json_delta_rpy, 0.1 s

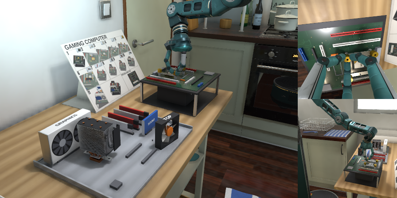R 462 -307 143, 10 -3 -99, 35 -93 7, 12, tips 0 -14 152, 13 7 152, -11 7 152. Base. Camera 583 758 488, 0 -91 -41, -100 1 0

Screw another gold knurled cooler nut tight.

{"arm": {"position": {"x": 0.3, "y": -0.4, "z": -0.9}, "rotation": {"roll": 0.6, "pitch": 1.3, "yaw": -11.5}, "grip": 0.00}}
